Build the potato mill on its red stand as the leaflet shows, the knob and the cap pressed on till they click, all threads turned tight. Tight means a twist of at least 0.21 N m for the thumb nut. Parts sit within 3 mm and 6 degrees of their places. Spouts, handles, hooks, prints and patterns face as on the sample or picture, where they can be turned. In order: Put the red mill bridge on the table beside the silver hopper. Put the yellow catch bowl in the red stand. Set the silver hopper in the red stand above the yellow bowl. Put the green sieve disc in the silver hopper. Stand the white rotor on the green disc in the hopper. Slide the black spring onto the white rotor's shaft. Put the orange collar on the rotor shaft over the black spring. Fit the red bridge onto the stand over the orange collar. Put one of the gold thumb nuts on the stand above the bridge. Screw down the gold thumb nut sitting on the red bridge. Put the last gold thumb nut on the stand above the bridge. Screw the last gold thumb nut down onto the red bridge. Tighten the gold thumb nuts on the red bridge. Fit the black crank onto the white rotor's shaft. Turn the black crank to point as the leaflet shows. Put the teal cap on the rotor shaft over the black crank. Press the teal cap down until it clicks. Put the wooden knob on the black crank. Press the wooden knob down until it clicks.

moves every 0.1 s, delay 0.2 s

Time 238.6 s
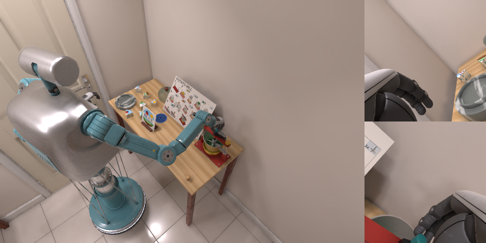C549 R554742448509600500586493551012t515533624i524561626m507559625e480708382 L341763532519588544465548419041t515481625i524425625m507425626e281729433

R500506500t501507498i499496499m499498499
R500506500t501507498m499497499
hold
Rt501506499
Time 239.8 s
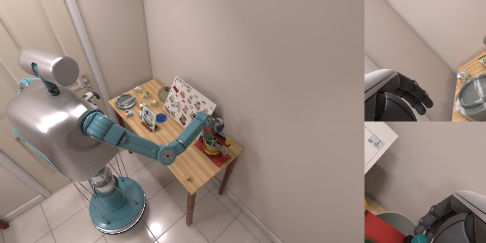C549 R554746448509600499586493551012t515533624i524562626m506559625e480709383 L341763532519588544465548419041t515481625i524425625m507425626e281729433

Rt500494500i500506500m500507500
Rt500492500i500506500m500509500
Ri500505500
hold
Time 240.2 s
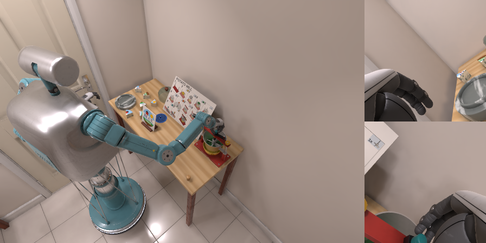C549 R554746448509600499586493551018t515531624i524565625m506562625e480709383 L341763532519588544465548419041t515481625i524425625m507425626e281729433

hold
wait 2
R500499500
hold
R500498500
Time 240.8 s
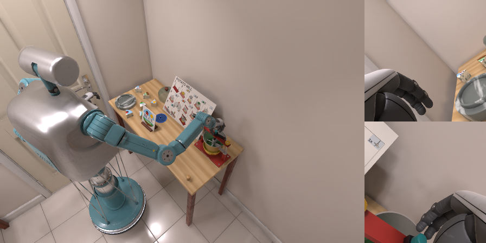C549 R554746448509600499586493551030t515524624i524570626m506570625e480709383 L341763532519588544465548419041t515481625i524425625m507425626e281729433

hold
R500499500
hold
hold
